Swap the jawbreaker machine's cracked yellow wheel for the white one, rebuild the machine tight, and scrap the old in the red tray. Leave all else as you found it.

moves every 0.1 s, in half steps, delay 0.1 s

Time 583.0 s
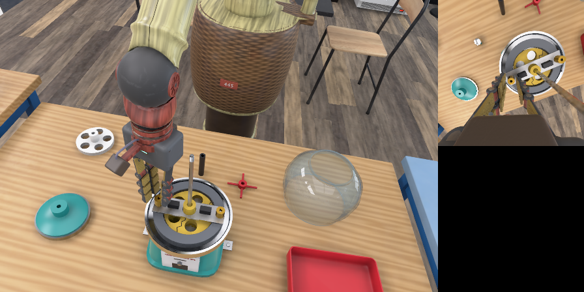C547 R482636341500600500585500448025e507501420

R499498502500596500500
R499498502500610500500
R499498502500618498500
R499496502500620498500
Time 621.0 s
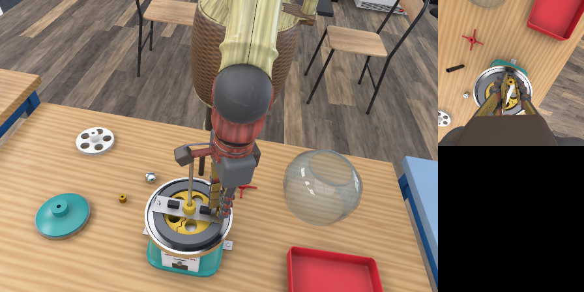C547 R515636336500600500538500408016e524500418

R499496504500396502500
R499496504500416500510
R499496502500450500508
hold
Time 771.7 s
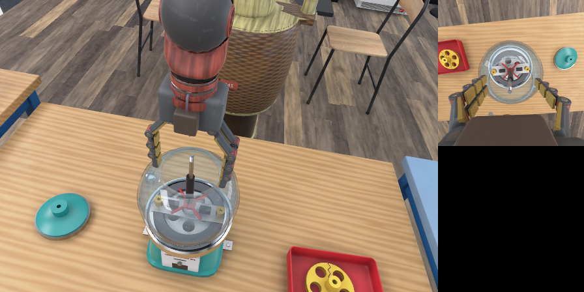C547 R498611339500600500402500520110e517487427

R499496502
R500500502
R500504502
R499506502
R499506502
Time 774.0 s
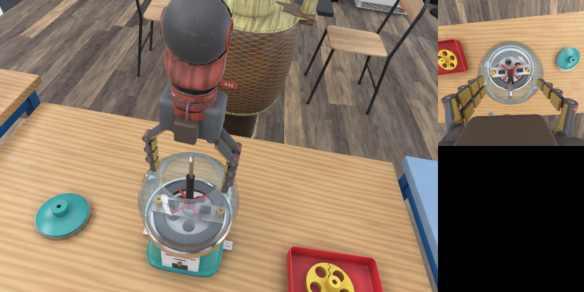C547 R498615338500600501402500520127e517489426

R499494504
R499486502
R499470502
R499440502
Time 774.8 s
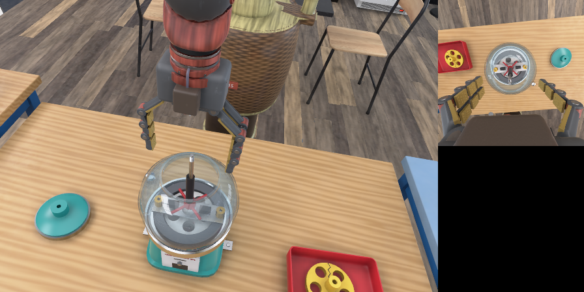C547 R497598339500600500402500519126e517482432

R420478511500494500500
R395504517500492500500
R381524518500492500500
R383550520500492500500
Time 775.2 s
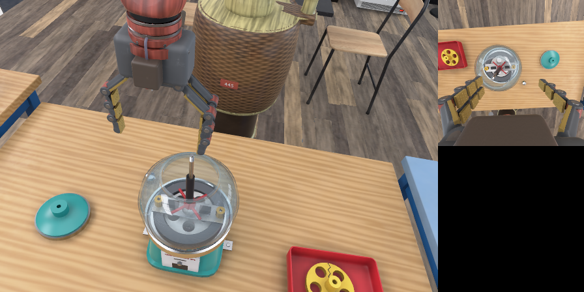C547 R479595341500600500401500515131e508484432

R394572519500490500500
R403590517500490502500
R411598515499490502500
R419604513499490502500
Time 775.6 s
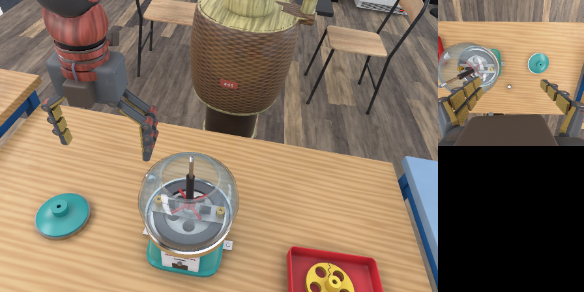C547 R457611344501600501400501508132e496495428

R421604515499490502500
R423606514499490502500
R421604513499492502500
R423606512499492502500
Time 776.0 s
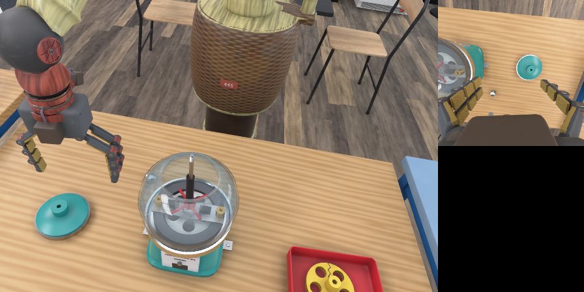C547 R440634347501600501400501501132e484511423

R425604512499490502500
R437594511499492502500
R453580509499494502500
R475556506
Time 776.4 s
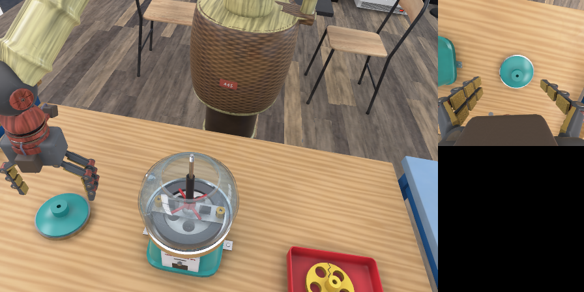C547 R425655349502600501400502495132e474529420

R492536502
R502514500
R504502501499500502500
hold
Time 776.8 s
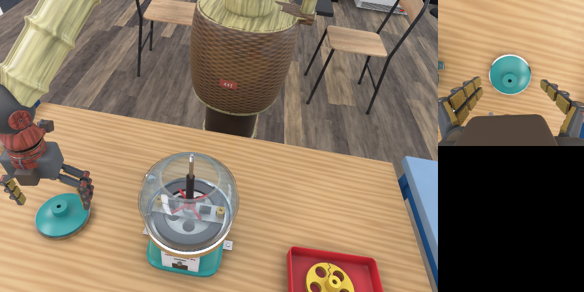C547 R422663349501600500400501494132e473533420

hold
hold
hold
hold
R506496501
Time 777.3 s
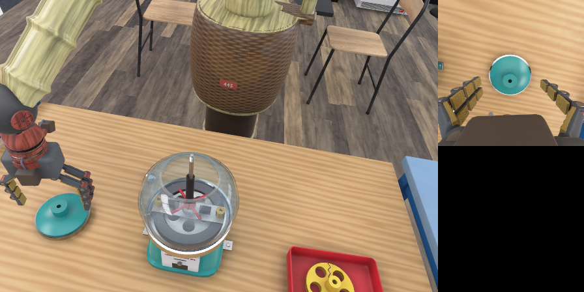C547 R422663349500600500400500494132e473533420

hold
hold
hold
R504504501
R504512501
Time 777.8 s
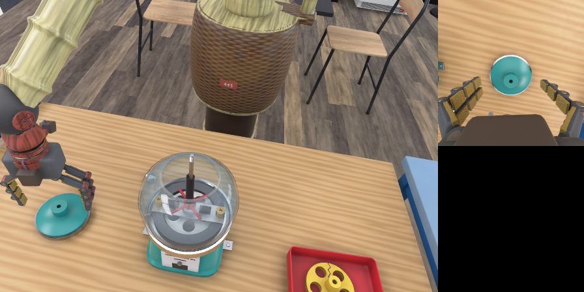C547 R423663349500600500400500494132e473533420

R504526501
R502536501
R502542501
R502540501500500500490
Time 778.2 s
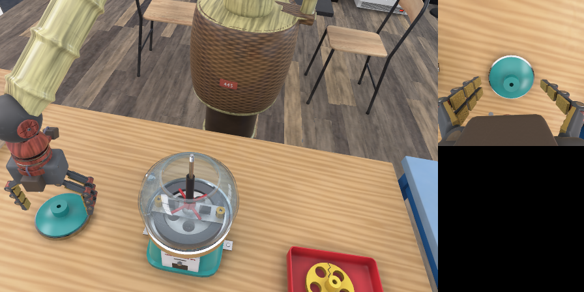C547 R423670349500600500400500494132e473539418

R502530501
R502518501499500502486
R502506501
R503500503500500500500
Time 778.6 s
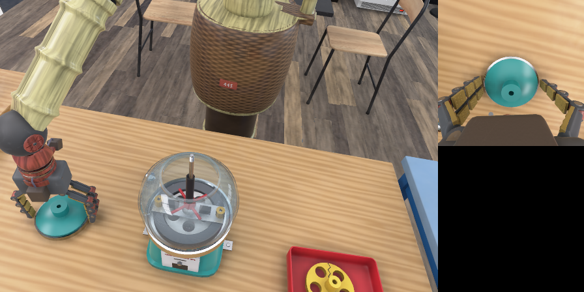C547 R423676349500600500400500494125e472543418

hold
hold
R503498503500500500494
R503496503
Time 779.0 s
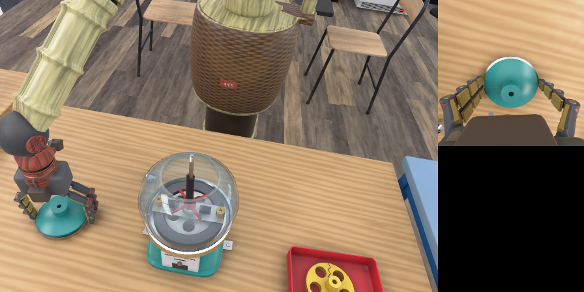C547 R423676349500600500400500494123e472543418

R503486503
R504472501
R510442498500498500500
R520416497500496500500
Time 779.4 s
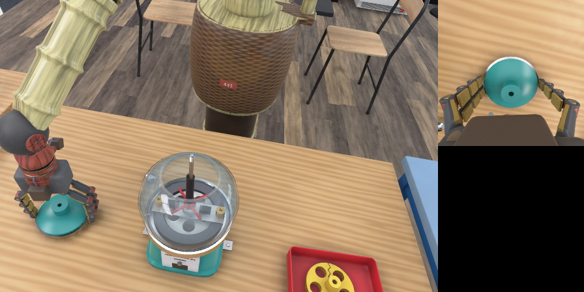C547 R424673349500600500400500494123e473539418

R538394495500492500500
R556384493500488500500
R566376490500486500500
R568374492502484500500
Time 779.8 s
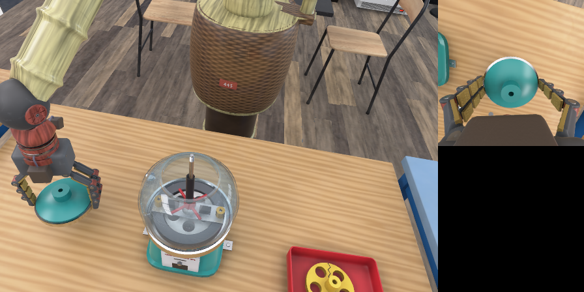C547 R432652348499600499401499487123e481519421

R566374492501484498500
R566376492501486498500
R570378491502486500500
R576380490502484500500
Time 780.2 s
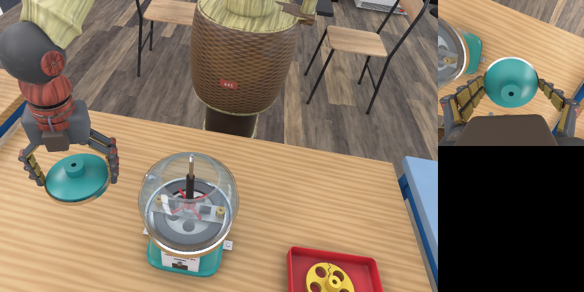C547 R446627346500600499403500476123e491501426

R585386488502484500500
R596394487500486498500
R598402487500486498500
R596410487501486498500
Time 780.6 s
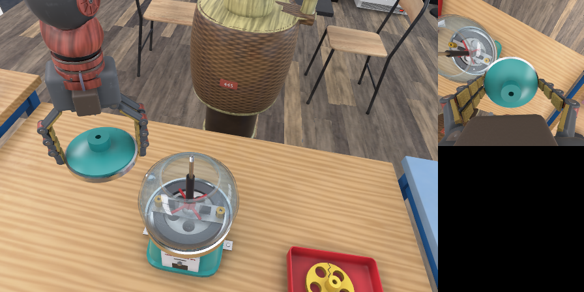C547 R461608344499600500406499467123e500490430

R594430488502488500500
R592452488500488500500
R596476487500488498500
R596488487500490498500
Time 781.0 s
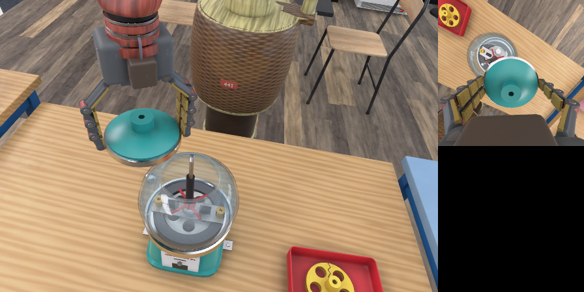C547 R483593341499600500410499457123e513481433

R578506491500492498500
R554516495500494498500
R527522500
R509520502
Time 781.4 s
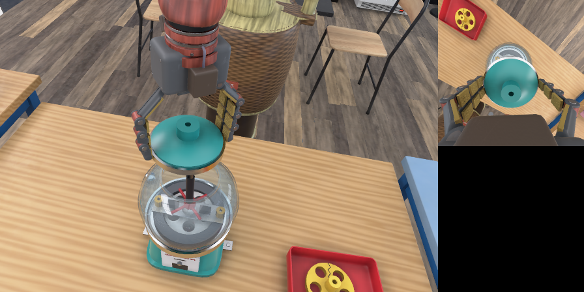C547 R498595339500600500412500453123e518481432

R499510502
R499500502
hold
hold
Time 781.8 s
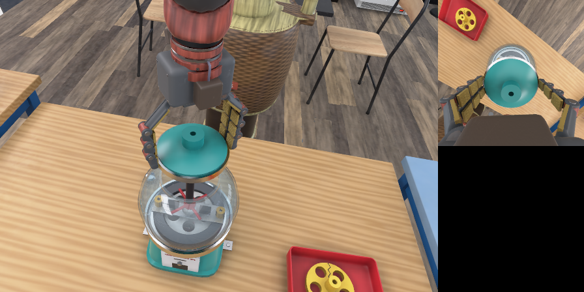C547 R499599338500600500412500453123e518483431

hold
hold
R497496503
R493496506
hold
